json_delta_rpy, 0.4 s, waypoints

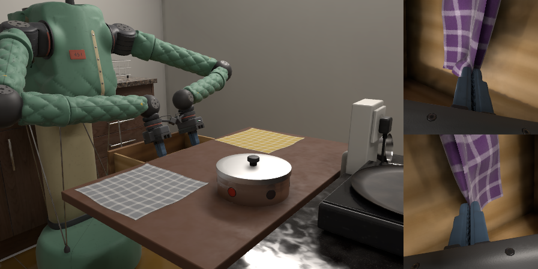R 620 3 723, 35 0 -94, 94 0 35, 2. L 619 190 723, 34 0 -94, -94 0 -34, 2. Base. Camera 1535 -809 1146, -64 72 -26, 75 66 -2

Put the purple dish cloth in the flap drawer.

{"right": {"position": {"x": -9.6, "y": 0.0, "z": -5.6}, "grip": 0.03}, "left": {"position": {"x": -9.6, "y": 0.1, "z": -4.4}, "rotation": {"roll": 0.0, "pitch": -0.1, "yaw": 0.0}, "grip": 0.03}, "base": {"forward": -0.2, "left": 0.0, "turn_left": 0.0}}
